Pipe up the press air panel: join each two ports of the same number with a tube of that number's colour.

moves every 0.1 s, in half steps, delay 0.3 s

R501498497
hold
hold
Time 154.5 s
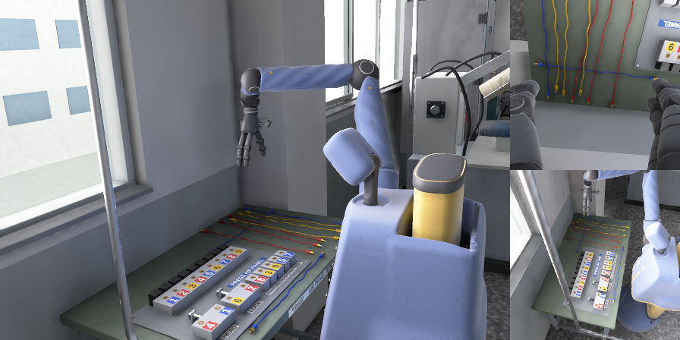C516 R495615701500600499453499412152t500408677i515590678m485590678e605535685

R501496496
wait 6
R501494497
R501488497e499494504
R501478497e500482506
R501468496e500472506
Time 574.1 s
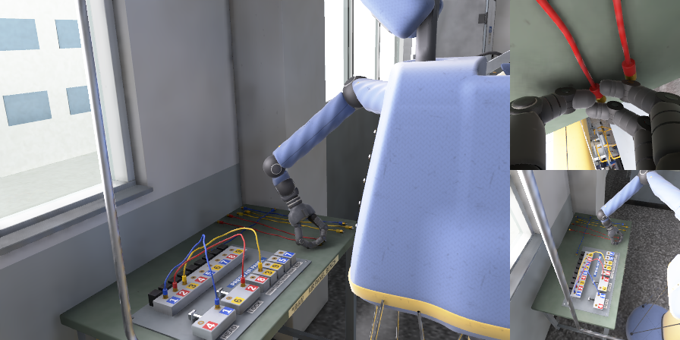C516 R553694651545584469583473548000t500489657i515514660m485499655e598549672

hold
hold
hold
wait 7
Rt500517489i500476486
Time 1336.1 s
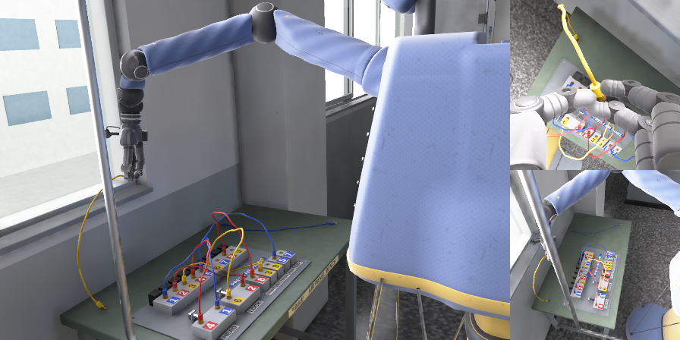C516 R402604587489599494501506600000t500490659i515515660m485501657e517491624

R540586574499520509500t500504498
R540588574499520509500e545560557
R538586574499522509500t500505498i500490494m500499500
R537586572499522509500t500506497i500489493m500498499
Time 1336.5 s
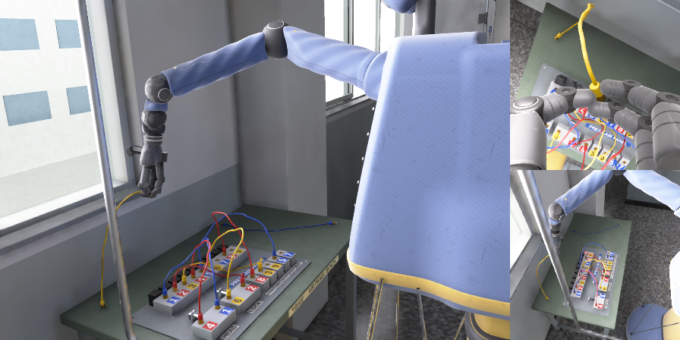C516 R410624604483598495517508598000t500489659i515515661m485502658e528504639

R538586570499520509500t500507496i500488493m500498498
R539586572500520508500t500508496m500497498
R540586574500522508500t500509495i500486492m500496498
R542582569500524508500
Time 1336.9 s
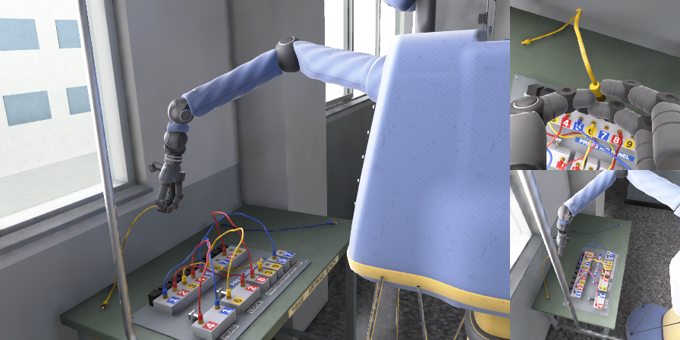C516 R419644621476597497532511594000t500489659i515515660m485501658e539517650

R549578562500528506500
R559564542497536505500e546548528
R568550523495544506500e550540526
R570538510495548504500
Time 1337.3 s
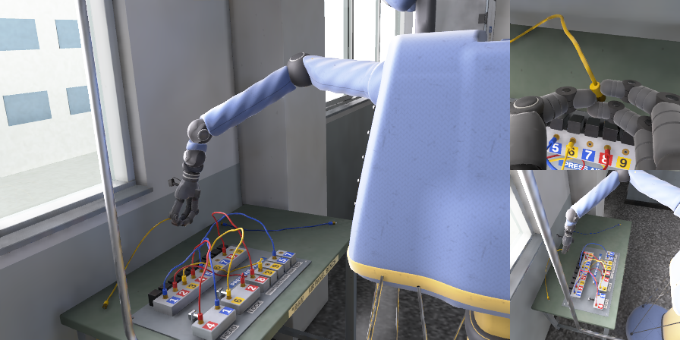C516 R427664638471596501548514587000t500490659i515515660m485501658e549530658

R567532500494544502500t500508496i500487492m500498498
R549518497497536503500t500509495i500486492m500497498
R537514497498526501500
R518506498498512501500t500507496i500487492m500498498
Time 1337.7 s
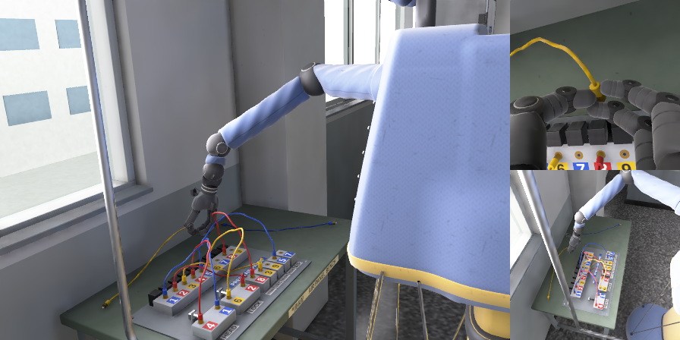C516 R442675643470595507573519566000t500490659i515515660m485501658e561537663

Rt500504498i500489494m500501500
Rt500503499i500491495
hold
hold
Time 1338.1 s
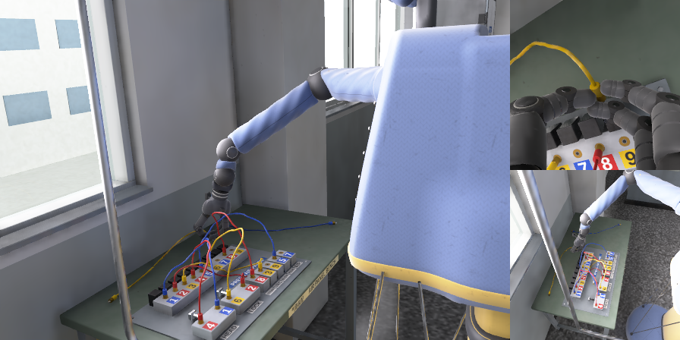C516 R448678644470595510582521553000t500490659i515515660m485501657e565539664

R501496497
R508504493
R522520489500502500500
R526524488
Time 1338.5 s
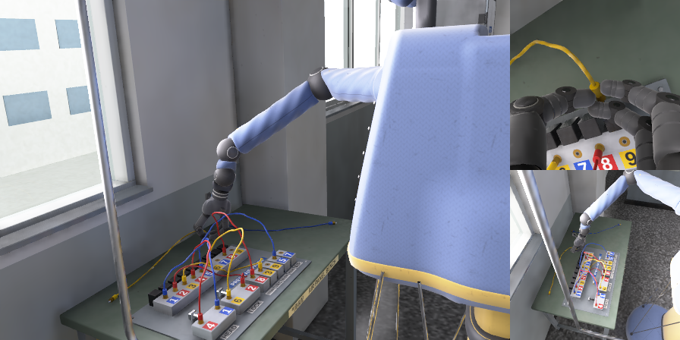C516 R448678644470595510582521553000t500489659i515515661m485502658e564539664

R520516490
R512504490
R508498493
R506496494
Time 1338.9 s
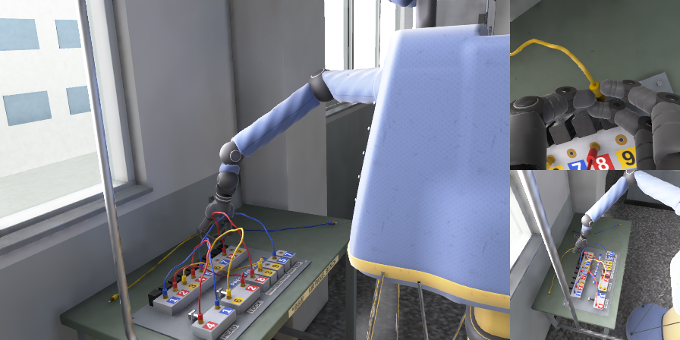C516 R452682642470595510583521552000t500489659i515515661m485502658e566542665

R508498493
R510496493t500504498i500490494
R510494493
R510492493i500491495
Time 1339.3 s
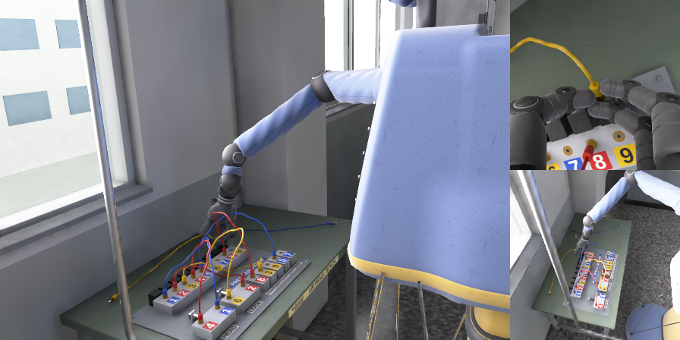C516 R453683641470595510583521552000t500489660i515515661m485502658e567542665

R510492491
R510492491
R510492493t500507496m500499500
R508494493t500509494i500490494m500498499
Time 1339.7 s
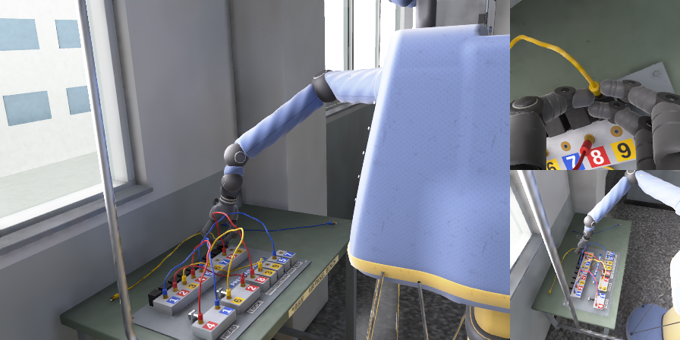C516 R455682640470595510583521552000t500488661i515515660m485502658e569542666

R505494494t500508495i500491495m500499500
Rt500506496i500492496m500501500
R501496497
Rt500507496
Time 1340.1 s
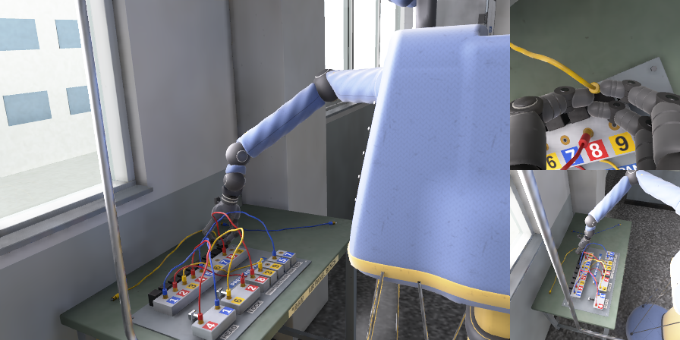C516 R457681639470595510583521552000t500487661i515515660m485501658e570541666

hold
hold
R499496498
R498496501
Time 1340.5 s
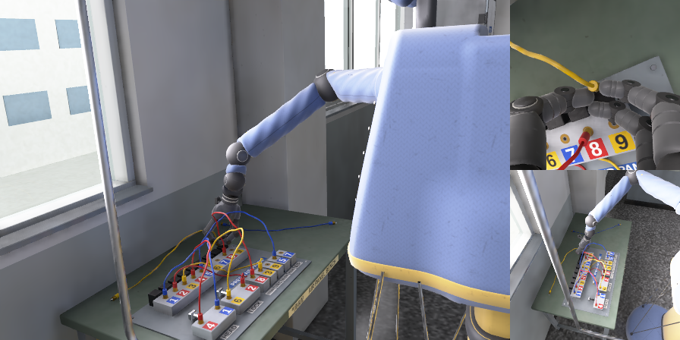C516 R457681639470595510583521552000t500487661i515514660m485502658e570541666

R496494501
R492492502t500505496i500497500
R490492503t500505496i500499501
R490492503i500499501
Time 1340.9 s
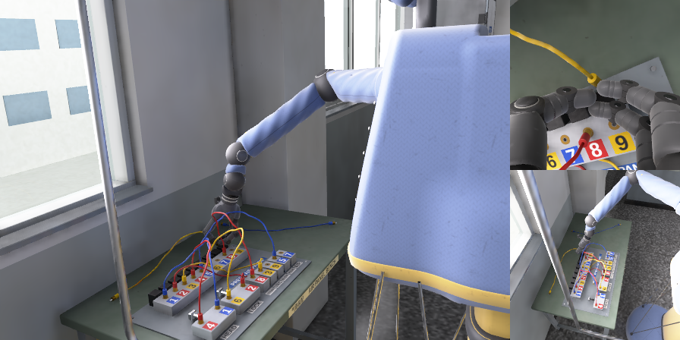C516 R457681639470595510583521552000t500491659i515508657m485503658e570541666

R494492502m500498500
Rt500505496i500498499m500498499
Rt500506496m500497499
Rt500504497i500499500m500498500
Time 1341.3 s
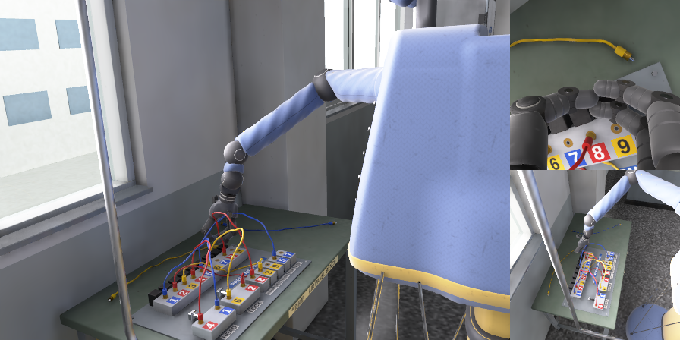C516 R455680641470595510583521552000t500493658i515508658m485504658e569541666

R499498498501498497500t500502499i500501501m500500501
R497496505499492490500t500497499i500504501m500504501
R494496514494482481500t500490501i500509502m500512502
R491494524492474473500t500486501i500512502m500516502
R489494531494468466500t500488501
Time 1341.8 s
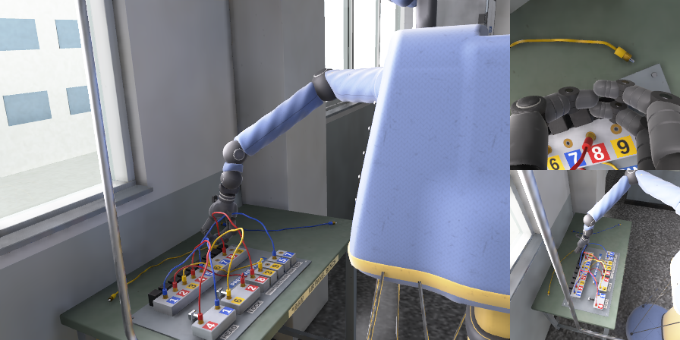C516 R454680641473596509582518555000t500492658i515508658m485505658e567540665

R489494533494466462500t500494500
R489496533496466459500
R494504529496468459500
R499510525496470461500
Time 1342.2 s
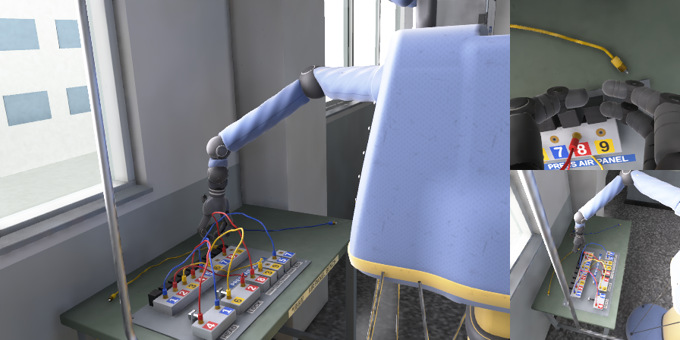C516 R453680648495600499570504572019t500478659i515520660m485520660e551536659

R503516522496472461500
R505518522497474463500
R505518517500476466500e383576388
R504514513502480472500e398580387
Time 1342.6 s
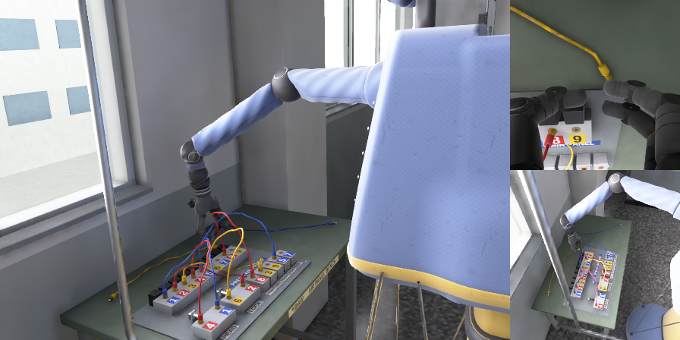C516 R453683654525597497550490586020t500478659i515520660m485520660e525539642

R502510508504484478500e417574396
R501502504504490486500
R504498499503496495500
hold
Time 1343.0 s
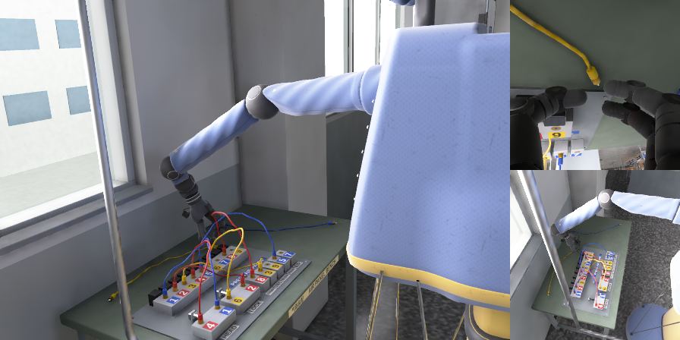C516 R454687658545590501534482592020t500478659i515520660m485521660e505551622

hold
R506512494500506500500
R508526491500512500500
R510532491502512499500e487548473
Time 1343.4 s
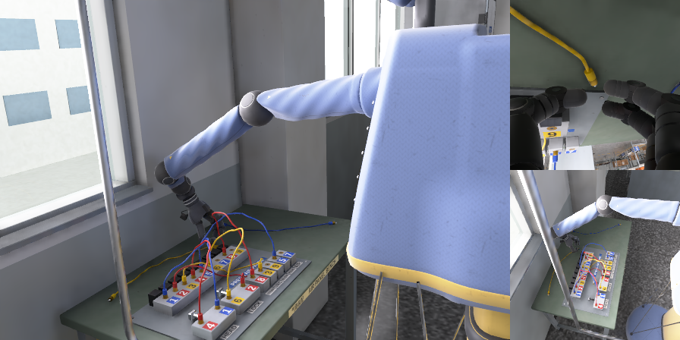C516 R454687658546589503532481593020t500478659i515520660m485521660e503553619

R508528493502508499500e487536473
R507518496500504500500e490534476
R505510496e493536479
R503504497e495530483
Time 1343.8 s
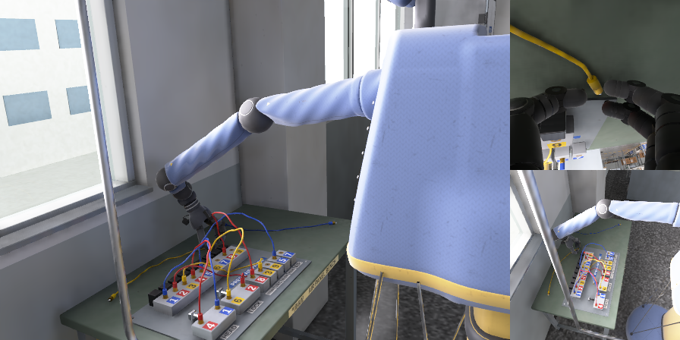C516 R455694657547588499539480590020t500478659i515520660m485521660e502559616

Re495526483
Rt500499501
Ri500501500
Rt500504501i500496500m500496500
